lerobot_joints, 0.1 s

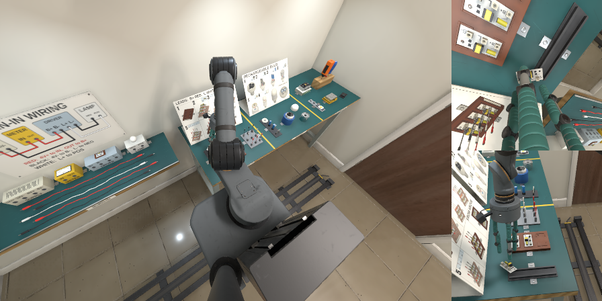R joints 3 27 58 108 27 27 41, 532 -115 71, 3 23 -97, -94 34 5, 49. Torso joints 874. Camera -2 132 893, 45 -28 -85, -54 -84 0
{"j1.pos": 3.2, "j2.pos": 26.7, "j3.pos": 57.7, "j4.pos": 108.1, "j5.pos": 27.1, "j6.pos": 26.7, "j7.pos": 41.3, "grip.pos": 38, "t1.pos": 873.8}

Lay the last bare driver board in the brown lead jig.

{"j1.pos": 4.6, "j2.pos": 22.9, "j3.pos": 60.6, "j4.pos": 103.3, "j5.pos": 23.7, "j6.pos": 31.4, "j7.pos": 48.3, "grip.pos": 38, "t1.pos": 873.9}
